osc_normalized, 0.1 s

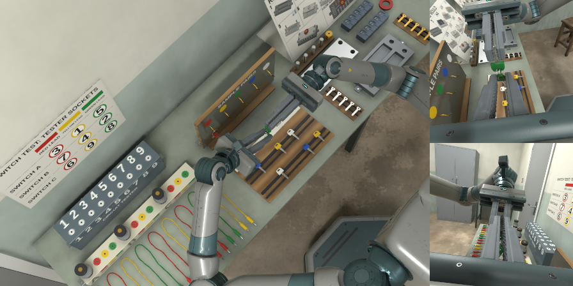R 568 52 354, 0 100 0, 100 0 0, 6. L 566 78 303, -1 -84 -54, -100 1 1, 16. Base. Camera 185 508 1813, 30 -19 -94, -71 -70 -8

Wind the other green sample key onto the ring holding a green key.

[0.000, 0.000, 0.000, 0.000, 0.000, 0.000, 1.00, 0.002, 0.005, 0.015, 0.170, 0.002, 0.002, 0.75, 0.000, 0.000, 0.000]
